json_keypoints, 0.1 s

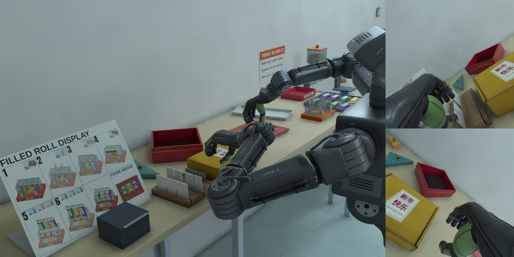R 556 -222 175, 8 0 -100, 99 -8 8, 40, tips 15 19 124, 21 74 125, 4 74 125, -12 75 122, -27 77 109. L 509 113 164, 50 -2 -87, -87 3 -50, 30, tips 9 -19 124, 21 -63 126, 4 -63 125, -13 -64 122, -27 -66 110. Base. Camera -253 1196 740, 59 -74 -34, -79 -61 -5
{"right": {"points": [546.3, -222.3, 294.5, 526.2, -219.5, 172.5, 585.5, -224.5, 177.2], "thumb": [15.3, 19.3, 124.1], "index": [21.4, 73.9, 125.1], "middle": [4.1, 74.1, 125.4], "ring": [-12.4, 74.6, 121.8], "little": [-27.4, 77.0, 108.8]}, "left": {"points": [449.5, 115.4, 268.2, 487.4, 113.3, 151.7, 530.6, 112.0, 176.4], "thumb": [9.3, -18.6, 124.1], "index": [20.9, -63.5, 125.5], "middle": [4.0, -63.2, 125.3], "ring": [-12.6, -64.1, 121.9], "little": [-27.3, -65.7, 109.7]}, "base": [0.0, 0.0, 0.000]}

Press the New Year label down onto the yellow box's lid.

{"right": {"points": [546.8, -222.6, 294.5, 526.3, -220.1, 172.6, 586.0, -225.0, 177.2], "index": [21.3, 74.0, 125.0], "middle": [4.1, 74.3, 125.5], "little": [-27.3, 76.4, 109.2]}, "left": {"points": [449.8, 115.5, 268.2, 487.8, 113.2, 151.8, 530.8, 111.9, 176.4], "thumb": [9.6, -18.9, 124.2], "index": [20.7, -63.7, 125.0], "middle": [4.0, -63.4, 125.3], "ring": [-12.6, -64.3, 122.0], "little": [-27.2, -65.7, 109.7]}}
